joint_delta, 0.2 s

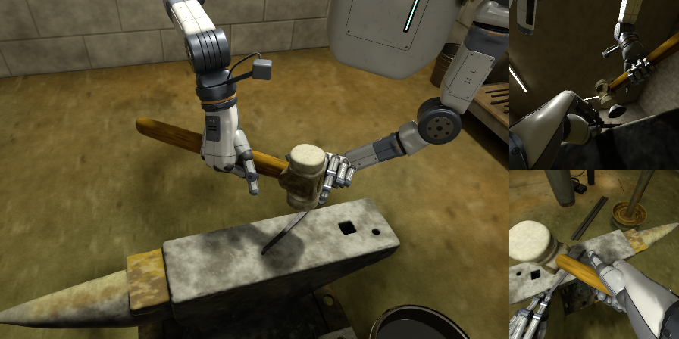R joints 61 50 -70 102 78 -66 58, 428 -94 67, -42 43 -80, 90 6 -44, 0, tips 65 96 78, 21 32 75, 5 30 62, -11 29 57, -27 33 62. L joints 10 2 -82 49 -109 -109 129, 365 17 6, 99 16 0, 1 -3 -100, 0, tips 14 -40 124, 23 -52 125, 6 -53 125, -10 -43 56, -22 -41 51. Torso joints 456. Camera 850 93 539, -64 -29 -71, -47 88 6

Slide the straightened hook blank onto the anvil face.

R487413410440359485562500t499500501i500498491m500504495r500503493l500501496 L500499500500500500500501t503481492i498508496m500508496r500500500l500500500
